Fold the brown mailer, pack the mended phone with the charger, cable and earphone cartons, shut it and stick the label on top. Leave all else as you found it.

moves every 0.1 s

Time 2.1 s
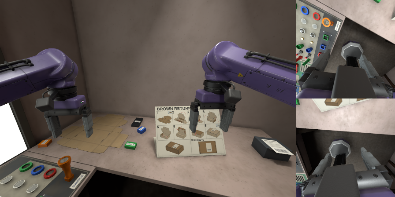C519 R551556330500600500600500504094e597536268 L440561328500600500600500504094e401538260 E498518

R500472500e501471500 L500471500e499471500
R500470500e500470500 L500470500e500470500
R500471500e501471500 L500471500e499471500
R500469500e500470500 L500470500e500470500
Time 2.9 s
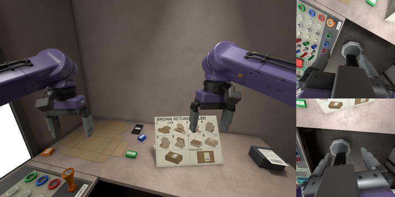C519 R551556330500600500600500504094e597536268 L440561328500600500600500504094e401538260 E498518

R500471500e500471500 L500471500e500471500
R500470500e500470500 L500470500e501471500
R500472500e500471500 L500471500e500471500
R500471500e500471500 L500471500e500471500
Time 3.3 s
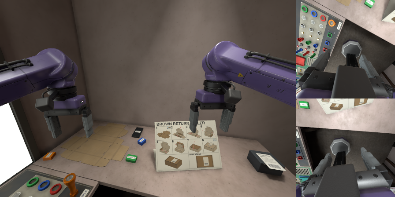C519 R551556330500600500600500504094e597536267 L440560328500600500600500504094e401538260 E498518

R500471500e500471500 L500471500e500471500
R500470500e500471500 L500471500e500471500
R500471500e500471500 L500471500e500471500
R500471500e500471500 L500471500e500471500
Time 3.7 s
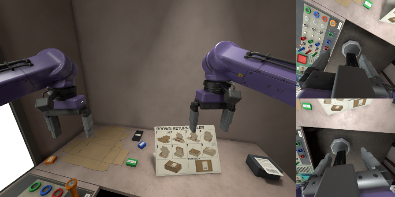C519 R551556330500600500600500504094e597536267 L440560328500600500600500504094e401538260 E498518

R500471500e500471500 L500471500e500471500
R500471500e500471500 L500471500e500471500
R500471500e500471500 L500471500e500471500
R500471500e500471500 L500471500e500471500
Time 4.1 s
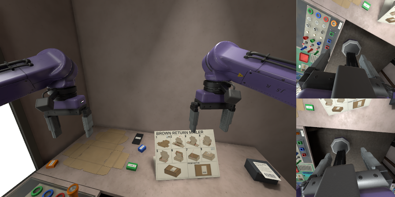C519 R551556330500600500600500504094e597536268 L440560328500600500600500504094e401538260 E498518

R500472500e501471500 L500472500e500472500
R500472500e501472500 L500472500e499472500
R500473500e501472500 L500473500e499472500
R500474500e502473500 L500474500e498473500
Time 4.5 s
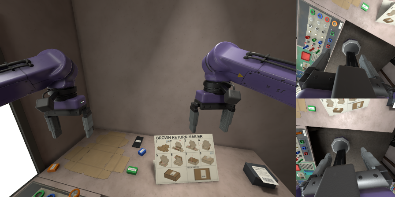C519 R551556330500600500600500504094e597535268 L440561328500600500600500504094e401537260 E498518

R500477500e504474501 L500477499e496475501
R500481499e504479501 L500481499e497479501
R500486499e502485500 L500486500e498485500
R500491500e501491500 L500491500e500490500
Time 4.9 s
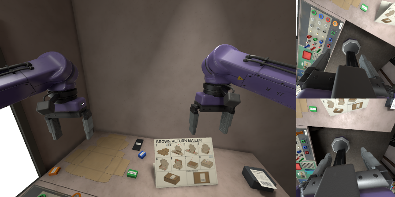C519 R551558330500600500600500504094e598536268 L440562328500600500600500504094e400538261 E498518

hold
hold
hold
hold
E500505
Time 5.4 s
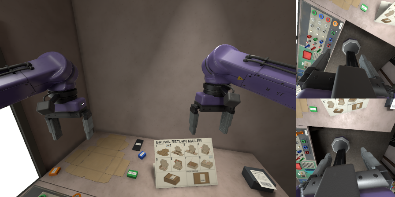C519 R551558330500600500600500504094e598535268 L440562328500600500600500504094e400538261 E498518

E501526
L500499500 E503558
E505589
E506607
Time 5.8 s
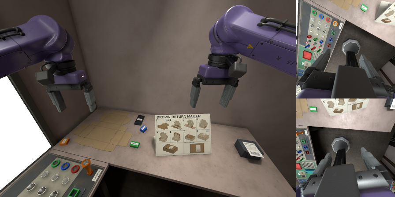C533 R553552329500600500600500502094e599529267 L441556329500600500600500502094e400532262 E499532

E506604
E505582
hold
hold
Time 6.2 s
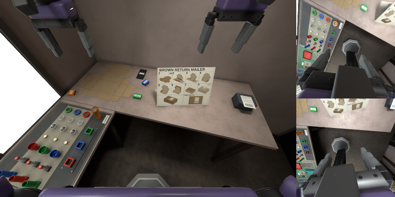C552 R555545331500600500600500500094e599522267 L443549333500600500600500500094e401524267 E500551

hold
hold
hold
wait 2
B502500500
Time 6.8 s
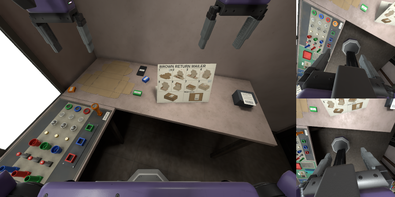C553 R555544331500600500600500500094e600522267 L443549333500600500600500500094e401524267 E500552

B510500498
B522500494
B536500491
B547499488
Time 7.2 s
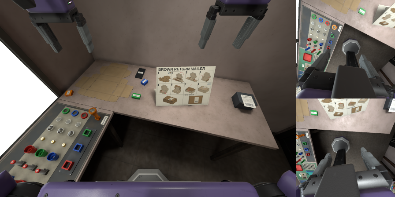C553 R555544331500600501600500500094e600522267 L443548334500600501600500500094e401524266 E500552

B556499486
B561499486
B564499486
B563499485
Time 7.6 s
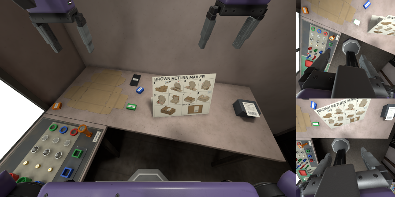C553 R555544331500600500600500500094e600522267 L443549333500600500600500500094e401524267 E500552

B559499486
B553499488
B544500490
B533500493
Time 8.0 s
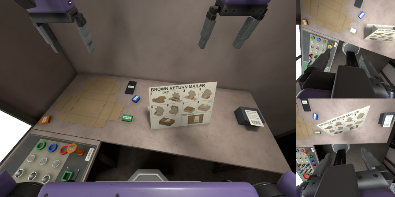C553 R555545331500600500600500500094e599522264 L443549333500600499600500500094e401524264 E500552

B519500495
B508500498
B504500507
B509500520
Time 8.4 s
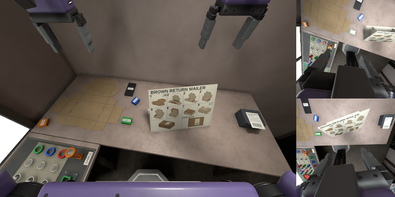C553 R555544331500600500600500500094e599522268 L443548333500600500600500500094e401524268 E500552

L499500500 B516500533
B523501545
R497502507 B528501555
R497501504 B533502563
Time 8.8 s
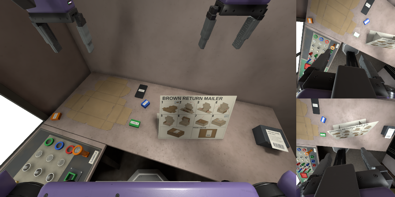C553 R555544331500600500600500500094e600522263 L443549333500600500600500500094e402524267 E500552

L498500498 B536502569
L498499497 B538503574
B539503577
B540503578
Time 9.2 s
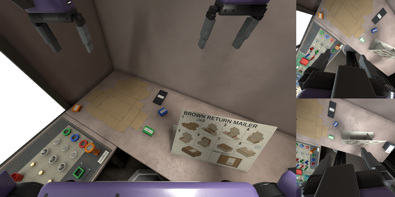C553 R555544331500600500600500500094e600522263 L443548333500600500600500500094e402524268 E500552

B540503576
L499500500 B538503573
B535503568
B532502561
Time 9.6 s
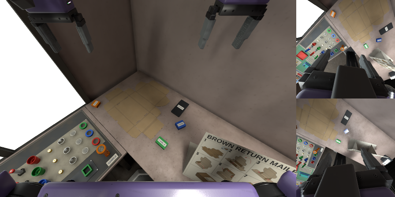C553 R555544331500600500600500500094e599522267 L443549333500600500600500500094e401524266 E500552

B527502551
B522501541
L502499499 B516501531
R502499497 B510501519
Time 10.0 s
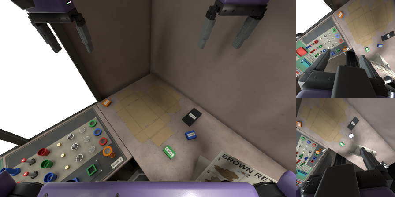C553 R555544331500600500600500500094e600521266 L443549333500600500600500500094e402524267 E500552

L502499498
R502499496 L502499498
hold
L502499499
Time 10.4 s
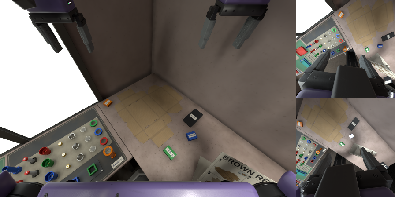C553 R555544331500600500600500500094e599522268 L443548333500600500600500500094e401524268 E500552

L500500501
hold
hold
hold
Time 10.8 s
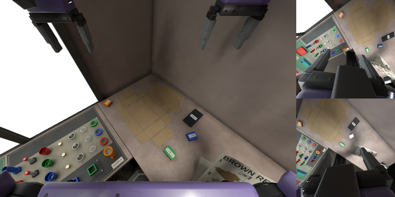C553 R555544331500600500600500500094e600522267 L444549333500600500600500500094e402524267 E500552

hold
hold
hold
R500502501 L500503501
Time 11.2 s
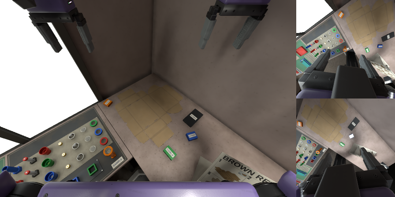C553 R555544331500600500600500500094e600522267 L443548333500600500600500500094e401524267 E500552

R504514502500503500500 L500515505500503500500
R509530504500506500500 L501531509500507500492
R516551507500511500500e527524504 L503552516500511500500e485527519
R521568510500514500500e533532505 L504570523500515500487e482536524
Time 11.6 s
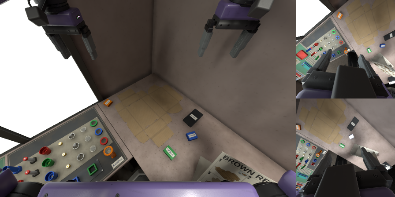C553 R558554332500600500600500493094e604525268 L444559337500600500600500493074e399527270 E500552

R525579513500517500500e535538505 L504582527500517500500e483542528
R526585513500517500500e533539504 L504588529500518500485e486544528
R526587512500518500500e530539503 L504590528500519500500e490545527
R526588511500518500500e526539502 L504590527501519499486e494545526
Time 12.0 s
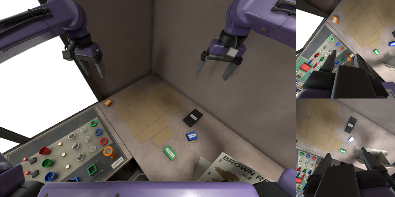C553 R566581336500600500596500474094e614537269 L445586345499600499596500473045e395541279 E500552

R526588511500518500500e523538502 L504591526501519499500e497545525
R525588511500518500500e519537503 L504591527501519499486e501544524
R525588511501518500500e516535503 L504592527501519500500e505544524
R524589511501518500500e512533504 L504592526501519500486e509545523
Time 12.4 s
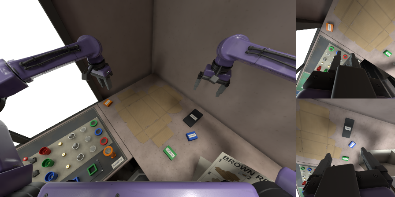C553 R573605340500600499590500457094e621549271 L446611353500600499590500456030e395555287 E500552

R523589510501518500500e508531506 L504593525501519500500e512546522
R523589510500519500500e505530509 L503593524501519500484e516546521
R521588509500518500500e501529512 L503592522501519500500e518546521
R520587509500518500500e498528515 L503591521501519500500e521546518
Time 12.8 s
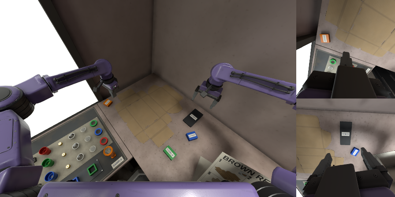C553 R580633343500600499580499440094e622558273 L447640360500600499579500439000e399569294 E500552

R517581507501516500500e496526515 L502585517501518500500e522545515
R513573506501515500500e494524515 L502576513501516500500e522541512
R509560504501512500500 L501563509501513500500e519534508
R505548502501510500500 L500550506501510500500e516527506
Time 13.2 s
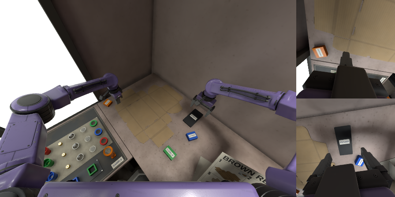C553 R585657345500600499569499427094e620566278 L448665365500600499567500426000e406582298 E500552

R503530501 L500532503e510518503
R501516500 L500517501
hold
hold
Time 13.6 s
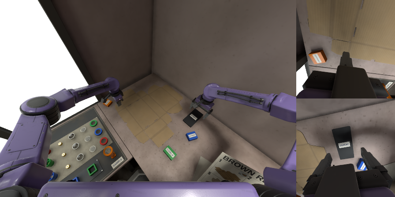C553 R586665345500600500565500424094e619569280 L448673366500600500563500422000e409586299 E500552

R500500500
hold
R500502501
R499514502
R498529503500501500500
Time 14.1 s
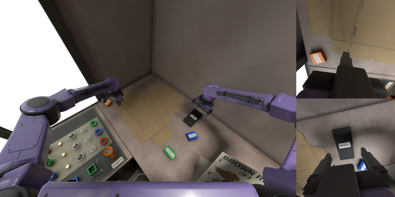C553 R586667345500600500565500424094e619569281 L448673366500600500563500422000e409586299 E500552

R497542503
R497547503
R498542502e488521513 Le500501500
R499534501e491520509
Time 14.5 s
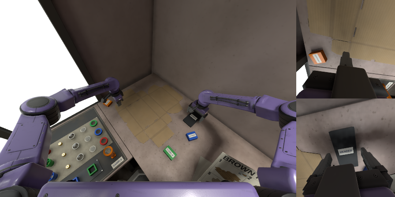C553 R585681346500600499564500423094e615574286 L448673366500600500563500422000e409586299 E500552

R500521500e495513505
hold
L500500500
hold
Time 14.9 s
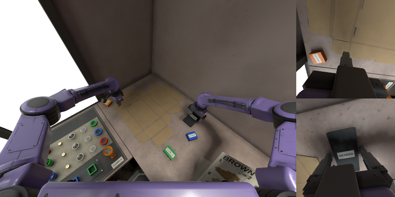C553 R585685346500600500564500423094e613578287 L448673366500600500563500422000e409587299 E500552

hold
R500500500500500500494
hold
R500500500500500500494
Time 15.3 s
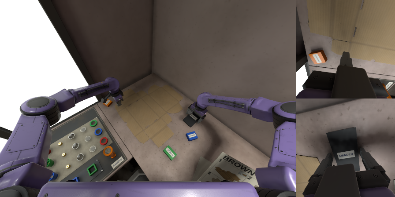C553 R585685346500600500564500423088e613578287 L448673366500600500563500422000e409587299 E500552

hold
R500500500500500500494
hold
R500500500500500500494
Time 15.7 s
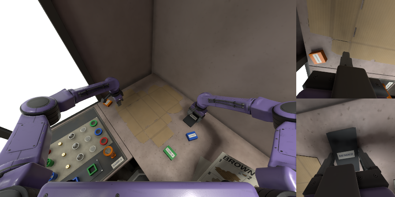C553 R585685346500600500564500423076e613578287 L448673366500600500563500422000e409587299 E500552

hold
R500499500500500500494
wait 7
R501485498
R503473496500499500500
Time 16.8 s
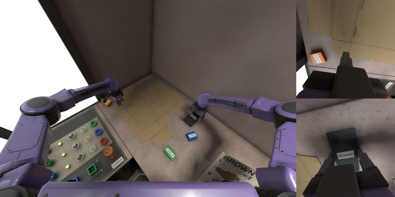C553 R585683346500600500564500423074e614577287 L448673366500600500563500422000e409587299 E500552

R507470492500493500500
R510476488500486500500
R514486485500480500500
R517492483500477500500e518501479
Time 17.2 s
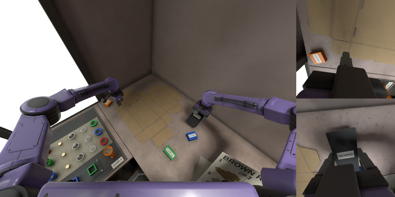C553 R588676343500600500573500431074e618573282 L448673366500600500563500422000e409587299 E500552

R518497482500476500500
R519498481500475500500
R520499481500475500500
R520499480500475500500
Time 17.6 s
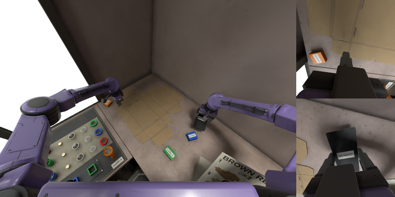C553 R593676338500600500588500453074e624574275 L448673366500600500563500422000e409587299 E500552

R520499481500476500500
R519500481500475500500
R518501482500475500500
R517504482499476500500
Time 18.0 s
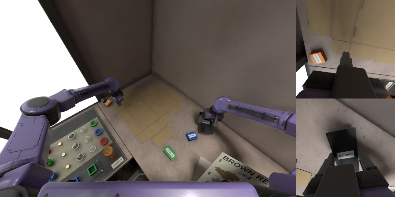C553 R600676331499600500598501482074e628574268 L448673366500600500563500422000e409587299 E500552

R515511484499480499500
R513519487500485499500
R508523491e500509498
R505523495500496500500
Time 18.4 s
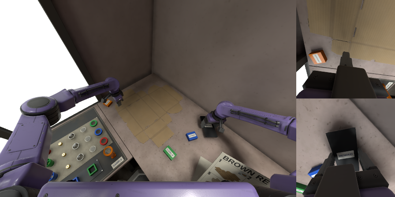C553 R604682327500600500600500498074e629576265 L448673366500600500563500422000e409587299 E500552

R502516498
R501509500500499500518
hold
R500501500500500500500
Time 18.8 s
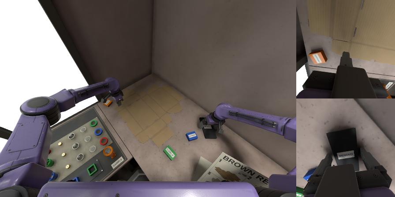C553 R605685327500600500600500499092e629577266 L448673366500600500563500422000e409587299 E500552

hold
hold
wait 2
R500485499
R497469499
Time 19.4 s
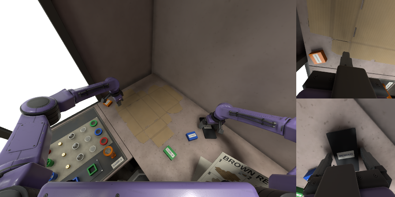C553 R605684327500600500600500499092e629577266 L448673366500600500563500422000e409587299 E500552

R486451498500504500500
R471442496500507500489
R451446493500511500500e504488491
R434456490500513500484
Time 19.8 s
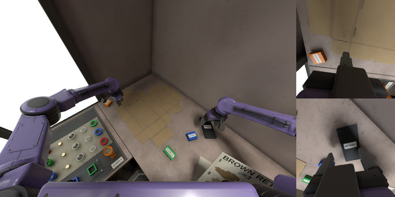C553 R597668326500600500600500493081e631573261 L448673366500600500563500422000e409587299 E500552

R421468488500514500500
R415478487500514500486
R412486487499513500500e472483548
R410492486499513500487e464485554
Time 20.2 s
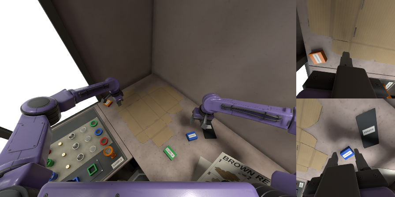C553 R576660323500600501598500480053e626569270 L448673366500600500563500422000e409587299 E500552

R409497486499514501500e454487558
R409501485500514501486e446489558
R409505485500514501500e440492556
R409508486500514501487e432497553
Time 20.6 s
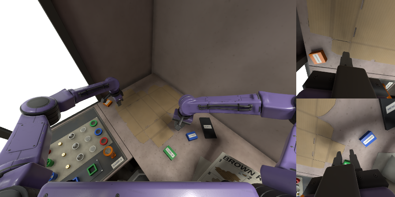C553 R544659318501600500593499464026e611564288 L448673366500600500563500422000e409587299 E500552

R409512486500514501500e426503548
R410516486500514501487e422507541 L500501500
R412522486500514501500e418515534 L499505501
R416527487500513501500e421522526 L499510502500501500500
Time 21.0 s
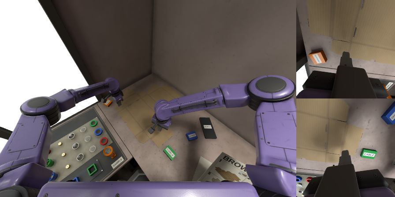C553 R517664314501600500587499450000e587565302 L448673366500600500563500422000e409587299 E500552

R426533489500512501500e429526517 L498515503
R439537491501511502500e439530510 L498518503e508510502
R456538493501509502500 L498519503
R471536496501508501500 L498516503
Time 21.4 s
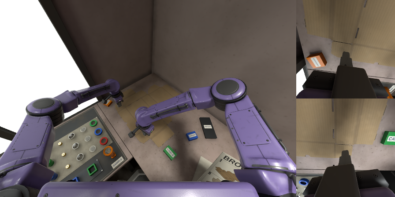C553 R496674311501600500580499440000e566574307 L448678367500600500562500422000e411589299 E500552

R485531498 L499517502
R493525500 L500516501
R498518500500501501500e498516499 L500514500
R499513501e500512499 L500511500
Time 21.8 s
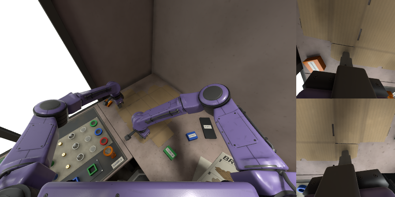C553 R492683310501600500577499436000e560580307 L447683368500600500562500422000e414592300 E500552

R500508500 L501507500
hold
hold
hold
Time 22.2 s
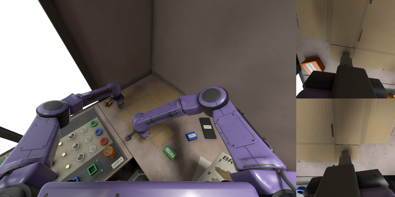C553 R492686311500600500577500436000e561582307 L447686368500600500562500422000e415594300 E500552

R502501500500499500500 L499502498500499500500
R506502501500497500500 L499503495500497500500
R513502502500493500500 L499503489500493500500
R520502503500490500500 L499503484499490500500
R524502503500488500500 L501503481499488500500
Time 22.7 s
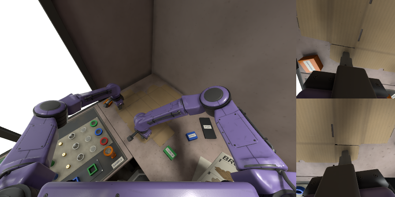C553 R495686311500600500581500441000e563582307 L447686366500600501566501425000e412592299 E500552

R526502504500488500500e523499499 L503503481499488500500e485497493
R525502502500489500500e522499499 L505503481499489500500
R522502501500491499500e518499499 L506503483499491500500
R515502500e512500499 L505503488
